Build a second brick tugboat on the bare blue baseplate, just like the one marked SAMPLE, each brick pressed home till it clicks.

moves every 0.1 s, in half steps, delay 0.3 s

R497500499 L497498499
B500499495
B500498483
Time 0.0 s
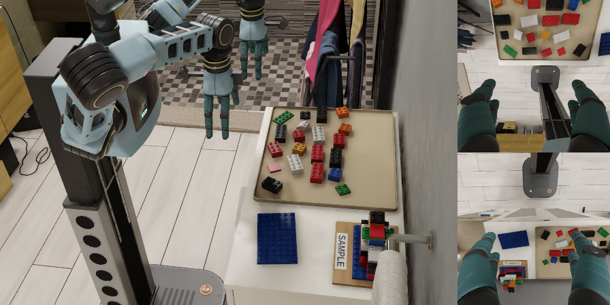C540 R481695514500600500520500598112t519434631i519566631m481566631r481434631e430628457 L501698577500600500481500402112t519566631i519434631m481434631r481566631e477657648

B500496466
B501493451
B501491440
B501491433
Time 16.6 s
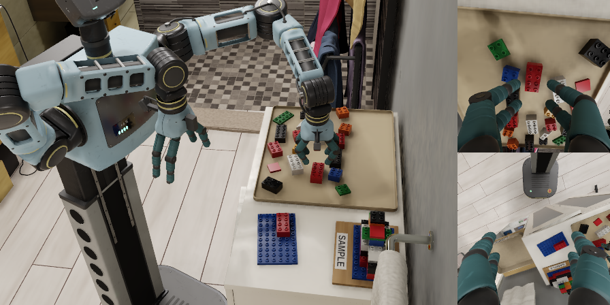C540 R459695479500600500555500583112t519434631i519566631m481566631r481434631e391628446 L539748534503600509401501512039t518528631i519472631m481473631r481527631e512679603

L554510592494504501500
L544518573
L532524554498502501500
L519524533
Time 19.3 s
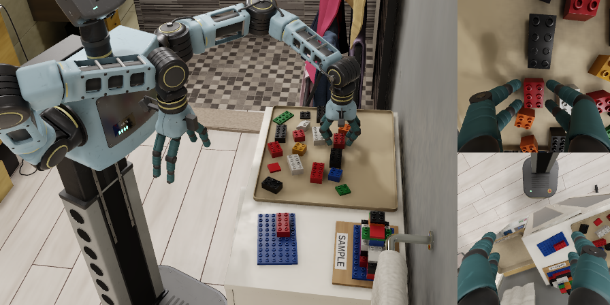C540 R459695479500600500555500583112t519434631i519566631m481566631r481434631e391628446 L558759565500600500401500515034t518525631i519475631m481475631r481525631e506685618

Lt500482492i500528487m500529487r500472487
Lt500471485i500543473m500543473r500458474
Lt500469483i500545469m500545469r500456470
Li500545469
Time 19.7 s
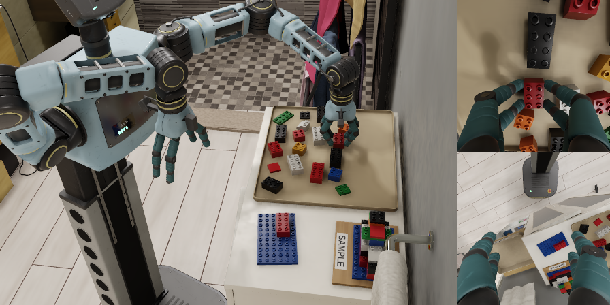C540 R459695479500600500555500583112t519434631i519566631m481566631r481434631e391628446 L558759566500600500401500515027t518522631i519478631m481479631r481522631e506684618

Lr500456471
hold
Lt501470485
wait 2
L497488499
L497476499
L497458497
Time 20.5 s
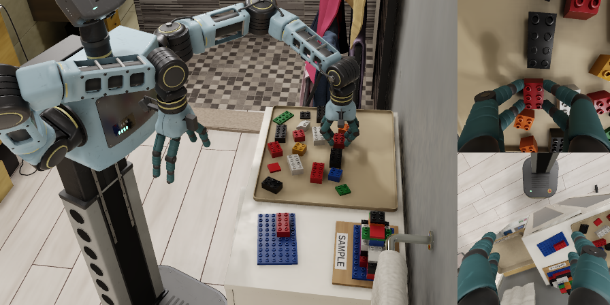C540 R459695479500600500555500583112t519434631i519566631m481566631r481434631e391628446 L558759566500600500401500515024t519520630i519479630m481480630r481520630e506684618

L492446492
L482442473
L469448448500498500500t500471485i500546468m500545468
L456458417
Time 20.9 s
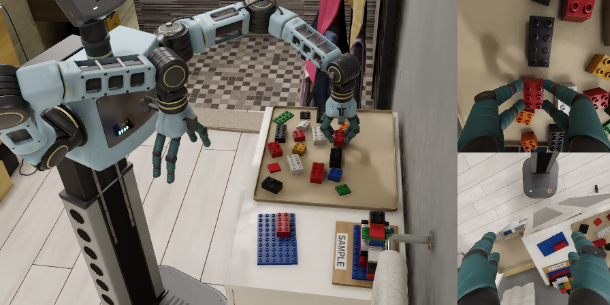C540 R459695480500600500555500583112t519434631i519566631m481566631r481434631e391628446 L558756566500600500401500515024t519520630i519479630m481480630r481520630e506684619

L443470392500496500500e525482450
L434480376
L430488371499496498500
L428492368497496499500
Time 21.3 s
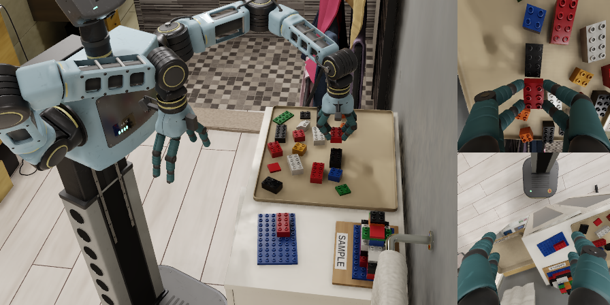C540 R459695480500600500555500583112t519434631i519566631m481566631r481434631e391628446 L554748557500600500401500514024t519520630i519479630m481480630r481520630e506682617

L426496368497496499500
L426498368498496501500
L428500368498494501500e520492394
L427498366
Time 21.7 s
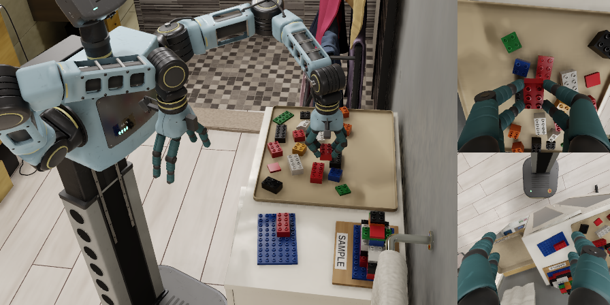C540 R459695479500600500555500583112t519434631i519566631m481566631r481434631e391628446 L545746539501600500401501513024t519520630i519479630m481480630r481520630e511679607

L427498366497494499500
L427498366
L428498368497496499500
L429500369
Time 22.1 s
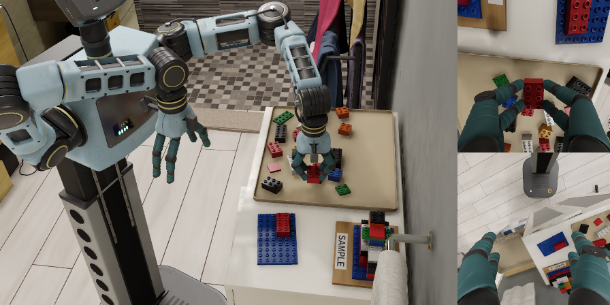C540 R459695479500600500555500583112t519434631i519566631m481566631r481434631e391628446 L533746514501600499400501509024t519520630i519479630m481480630r481520630e515678591

L430502371497496499500
L434506380
L442512394
L453518416
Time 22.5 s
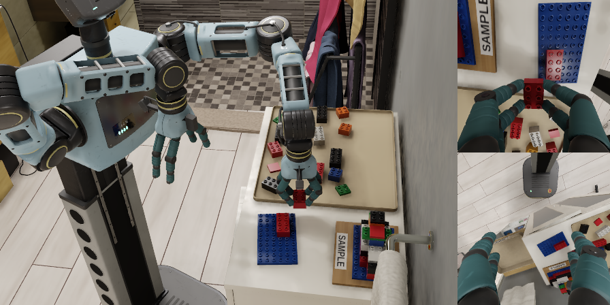C540 R459695479500600500555500583112t519434631i519566631m481566631r481434631e391627446 L522746493501600499400501507024t519520630i519479630m481480630r481520630e514678571

L464524437
L477526462
L490522481
L496514495
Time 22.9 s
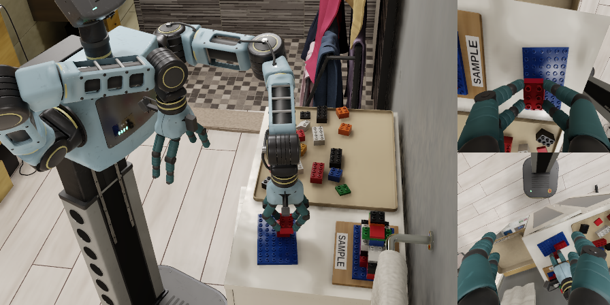C540 R458695479500600500555500583112t519434631i519566631m481566631r481434631e391627446 L514748477501600499400501506024t519520630i519479630m481480630r481520630e509681554

L498508501
hold
hold
hold
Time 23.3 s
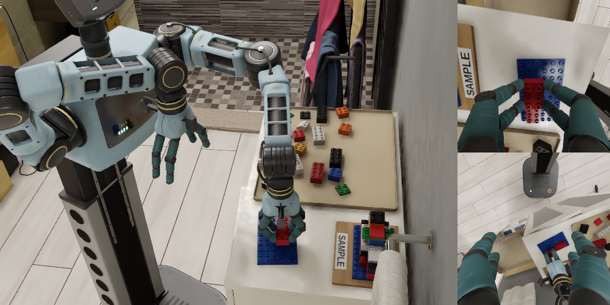C540 R458695479500600500555500583112t519434631i519566631m481566631r481434631e391627446 L511752472501600499400501506024t519520630i519479630m481480630r481520630e506683548

L499498503500498500500
hold
L499500503t500471486i501546467m501545467r501457471
L501504502502498499500
L501510502
L501516502
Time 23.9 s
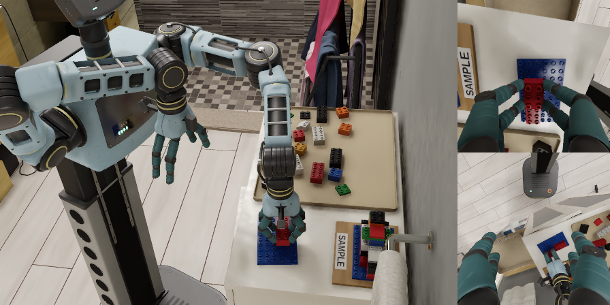C540 R458695479500600500555500583112t519434631i519566631m481566631r481434631e391628446 L511752472501600498400501505024t519520630i519479630m481480630r481520630e506683548

L501520502
L500522504
L498518505
L498512505
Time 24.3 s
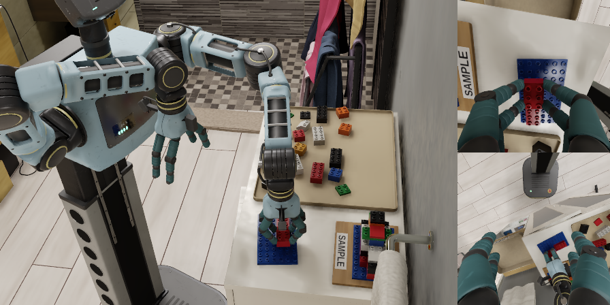C540 R458695479500600500555500583112t519434631i519566631m481566631r481434631e391627446 L511753472501600499400502505024t519520630i519479630m481480630r481520630e505684548

L498506505
hold
hold
hold
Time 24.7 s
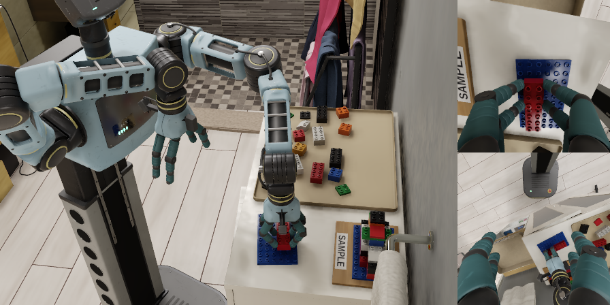C540 R458695479500600500555500583112t519434631i519566631m481566631r481434631e391627446 L512757472502600499400502505024t519520630i519479630m481480630r481520630e505686548

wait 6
L500500504
L501500506
hold
hold
L499498503t500472486i501546466m501545467r501457472
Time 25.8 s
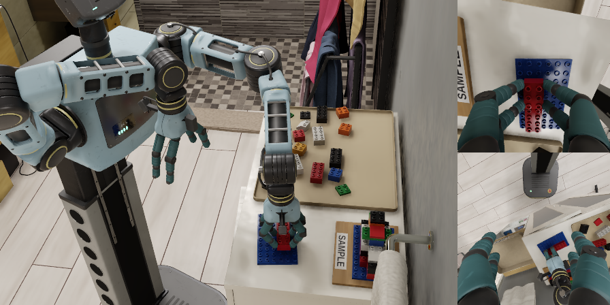C540 R458695479500600500555500583112t519434631i519566631m481566631r481434631e391627446 L512757473502600499400502505024t519520630i519479630m481480630r481520630e506686548

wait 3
L499500503
L499502503
L499506503501500502500
L498510501
L498514501
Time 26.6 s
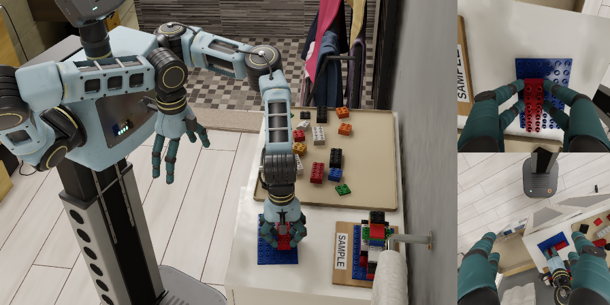C540 R458695479500600500555500583112t519434631i519566631m481566631r481434631e391627446 L512757473502600499400502505024t519520630i519480630m481480630r481520630e506686548

L498520501
L499528503
L499528503t500472487i501545467m501545467r501457472
Li501545467m501545467r501457472
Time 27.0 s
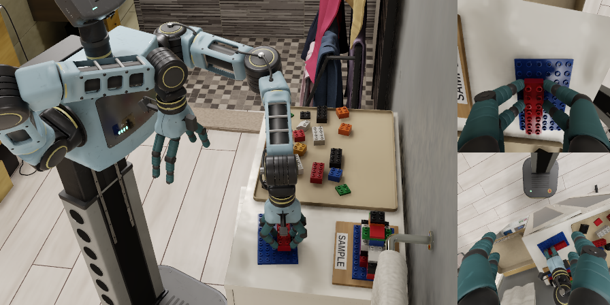C540 R458695479500600500555500583112t519434631i519566631m481566631r481434631e391627446 L512758473501600500400501504024t518520630i519480630m481480630r481520630e505687548

Lt500470484i500544470m500544470r500456470
hold
hold
L499510503t500484494i500526489m500526489r500475489
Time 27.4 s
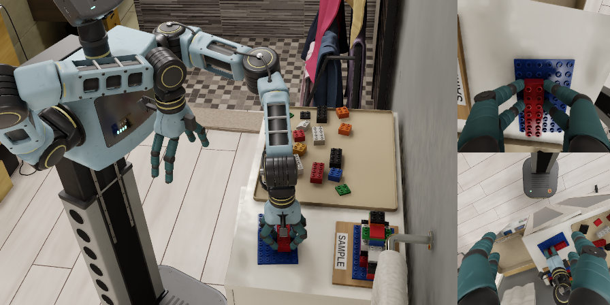C540 R458695479500600500555500583112t519434631i519566631m481566631r481434631e391627446 L512759473501600499400501504024t518520630i519480630m481480630r481520630e505687547

L499500503t500500501i500501500m500501500r500501500
L499498503t500502500i500498500m500498500r500502500e501488502
Lt500503500i500497500m500497500r500503500e500488500
L497490503
L497478503
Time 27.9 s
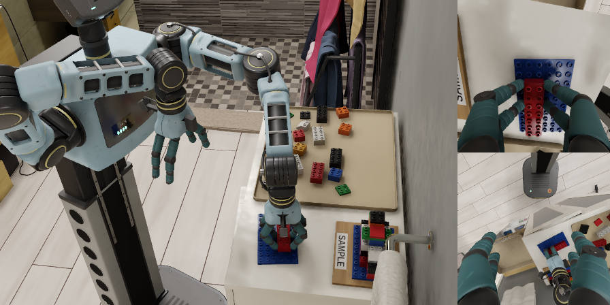C540 R458695479500600500555500583112t519434631i519566631m481566631r481434631e391628446 L512759473501600500400501505027t518522630i519478630m481479630r481522630e505687547

L496460506500492500500i500499500m500498500
L497452514502484499500t500506500i500493500m500493500r500506500
L497450534504470500500t500510501i500489501m500489501r500510501
L497456554506460499500t500509501r500510501
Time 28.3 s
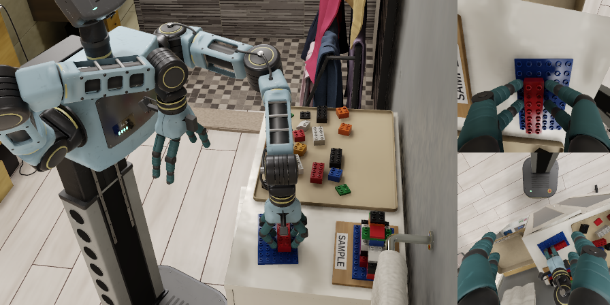C540 R459695479500600500555500583112t519434631i519566631m481566631r481434631e391628446 L512757473501600500400501504032t518524630i519476630m481476630r481524630e505685548

L496466571507452501500t500506501
L495476580507450501500i500497500m500497500
L496482587508448503500
L496488588508448503500
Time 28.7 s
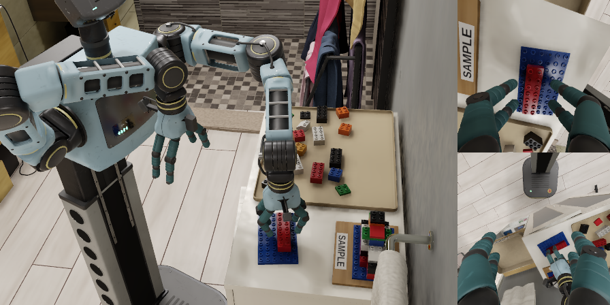C540 R458695479500600500555500583112t519434631i519566631m481566631r481434631e391627446 L512751477501600501400501491049t518533631i519468631m481468631r481532631e508681552

L496492588509448505500
L495494589509448505500
L494496587509448505500
L494496587509448505500
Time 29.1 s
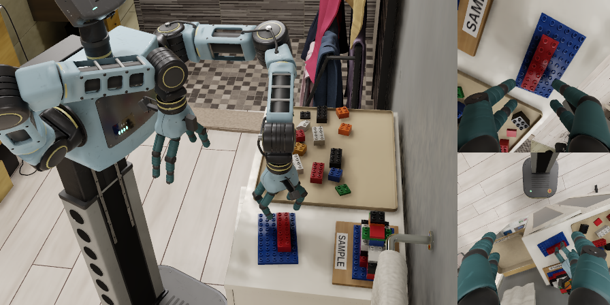C540 R458695479500600500555500583112t519434631i519566631m481566631r481434631e391628446 L511747490499600505407501464054t518535631i519465631m481465631r481535631e512677563

L495498589507448506500
L496500588507448506500
L496500588505448507500
L496500588505448507500
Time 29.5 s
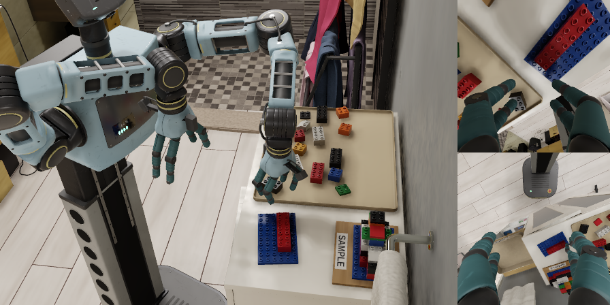C540 R459695479500600500555500583112t519434631i519566631m481566631r481434631e391628446 L510746505494600508423501436054t518535631i519465631m481465631r481535631e514676575

L494500587505448507500
L494500587505448507500
L494500587506448508500
L494500587504448509500
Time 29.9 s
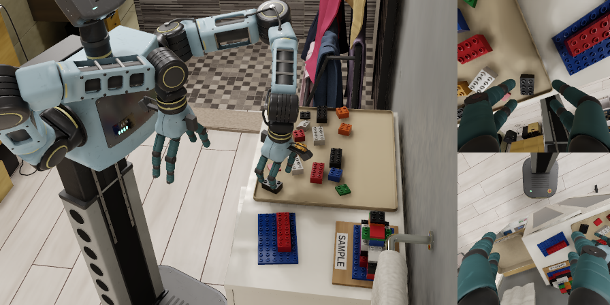C540 R459695479500600500555500583112t519434631i519566631m481566631r481434631e391628446 L510746520489599507444500417054t518535631i519465631m481465631r481535631e515676589

L494500587503450507500
L494500587503450507500
L496502587503450507500
L496504587501448508500
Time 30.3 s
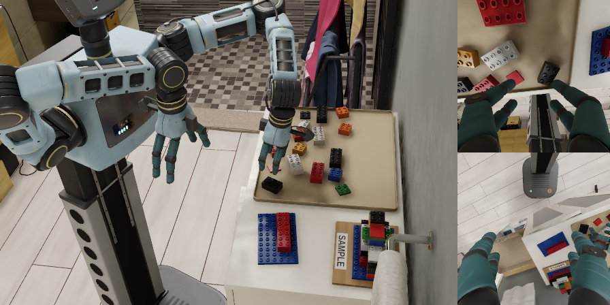C540 R459695479500600500555500583112t519434631i519566631m481566631r481434631e391628446 L509746534483598505471500404054t518535631i519465631m481465631r481535631e512677604

L494506587501448508500
L493510586501450508500
L493518575501458506500
L494524561500466504500
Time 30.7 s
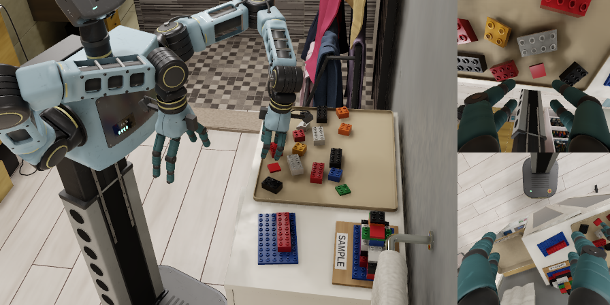C540 R459695479500600500555500583112t519434631i519566631m481566631r481434631e391628446 L508747547478598500499499400054t518535631i519465631m481465631r481535631e505680619

L497526538501478502500
L498522520
L499514507
hold
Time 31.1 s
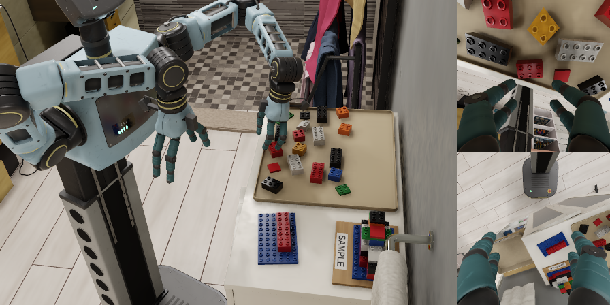C540 R459695480500600500555500583112t519434631i519566631m481566631r481434631e391628446 L507749558475597494520499402054t518535631i519465631m481465631r481535631e495684632

L496502500
L496500500
hold
hold
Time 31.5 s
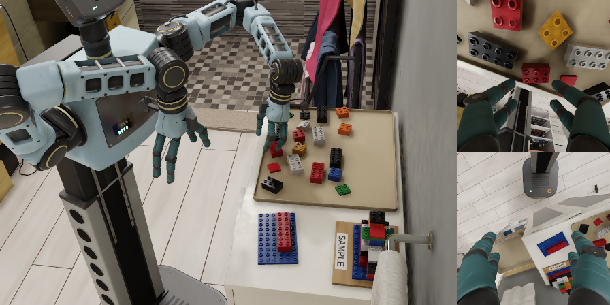C540 R459695479500600500555500583112t519434631i519566631m481566631r481434631e391628446 L508752561475597493525500403054t518535631i519465631m481465631r481535631e493685634

hold
hold
hold
L497498497
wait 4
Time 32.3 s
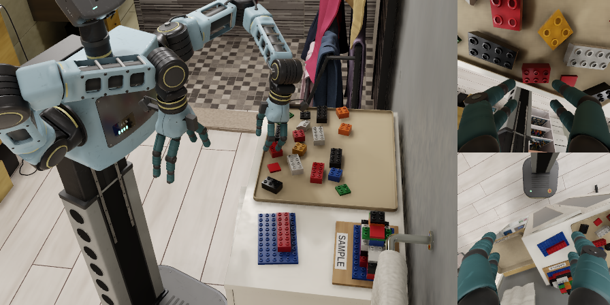C540 R459695479500600500555500583112t519434631i519566631m481566631r481434631e391628446 L507752561475597493525500403054t518535631i519465631m481465631r481535631e493685634

L498508496501500502500
L499518494
L499526494
L500530496
L499522498
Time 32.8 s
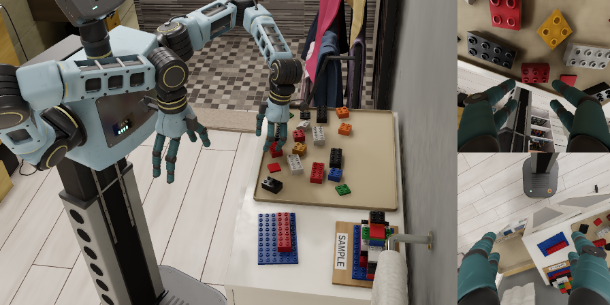C540 R459695479500600500555500583112t519434631i519566631m481566631r481434631e391628446 L507753560475597493525500403054t518535631i519465631m481465631r481535631e493685634

L497514499t500494500i500506500m500506500r500494500
L496506500t500488500i500512500m500512500r500488500
L496504500t500488500i500512500m500512500r500488500
Lt500497500i500501500m500512500r500487500
